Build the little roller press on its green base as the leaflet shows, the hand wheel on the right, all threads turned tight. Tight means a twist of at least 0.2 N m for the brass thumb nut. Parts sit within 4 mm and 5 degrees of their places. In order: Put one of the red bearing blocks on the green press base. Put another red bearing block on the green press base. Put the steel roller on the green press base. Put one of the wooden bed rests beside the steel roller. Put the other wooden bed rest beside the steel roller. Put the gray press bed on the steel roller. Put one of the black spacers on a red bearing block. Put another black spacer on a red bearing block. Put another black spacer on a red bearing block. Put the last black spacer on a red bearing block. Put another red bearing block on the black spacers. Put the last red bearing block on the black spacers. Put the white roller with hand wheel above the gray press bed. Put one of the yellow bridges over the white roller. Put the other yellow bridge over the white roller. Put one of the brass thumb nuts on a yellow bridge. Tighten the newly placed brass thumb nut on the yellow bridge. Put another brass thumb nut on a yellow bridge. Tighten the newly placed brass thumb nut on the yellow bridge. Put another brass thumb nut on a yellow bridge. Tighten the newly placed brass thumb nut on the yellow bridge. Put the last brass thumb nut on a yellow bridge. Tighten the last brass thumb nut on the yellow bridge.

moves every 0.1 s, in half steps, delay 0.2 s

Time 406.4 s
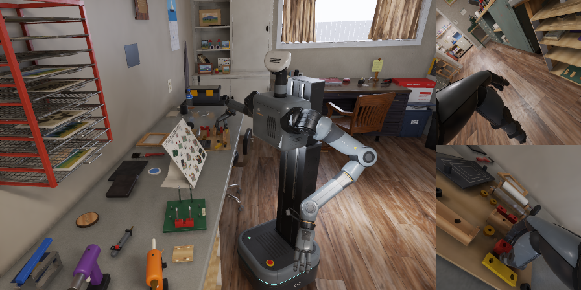C523 R504695771497600501400497501019t517529624i525565625m506564625r486564621e572644696 L583733469500600500533500594096t517513622i529394623m506393625r482393621e662642528

Ri500496500m500500499
Rt501515496i500495498m500496498r500497499
Rt502527491i499489495m500492497r500496498
Rt504534486i499484493m500490496r500495498
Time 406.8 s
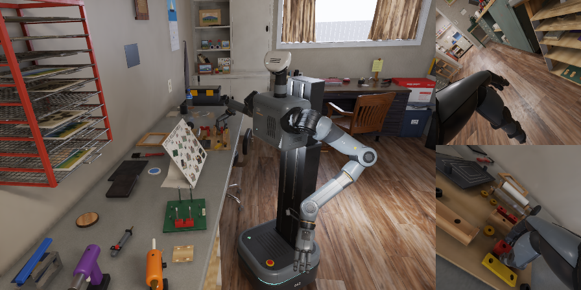C523 R504695771497600500400497500017t517528624i525561625m506562625r486561621e572644696 L583733469500600500533500594096t517513622i529394623m506393625r482393621e662642528

Ri499483493m500490496r500495498
Rt503531487r500496499
hold
hold
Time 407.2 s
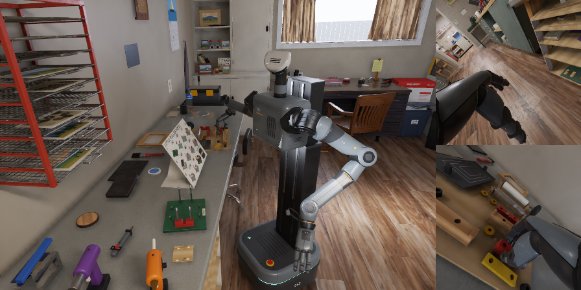C523 R504695771497600500400497500014t517531623i525561625m506561625r486560621e572644696 L583733469500600500533500594096t517513622i529394623m506393625r482393621e662642528

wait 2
R500498500
R500490500
R500480500
R501472498
R501468498
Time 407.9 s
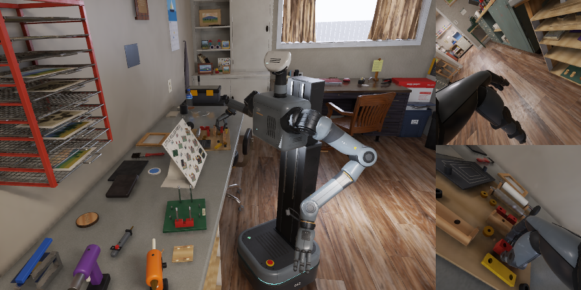C523 R504692771497600501400497500014t517531623i525561625m506561625r486561621e573643696 L583733469500600500533500594096t517513622i529394623m506393625r482393621e662642528

R500460500
R499456502
R498472499
hold
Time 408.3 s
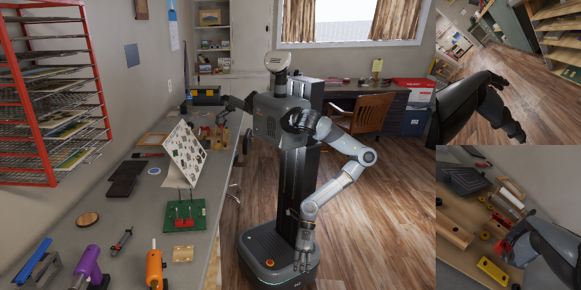C523 R504685771497600501400497500014t517531623i525561625m506561625r486561621e574641697 L583733469500600500533500594096t517513622i529394623m506393625r482393621e662642528

hold
hold
R500468493
R495434481
R491416457501500498500
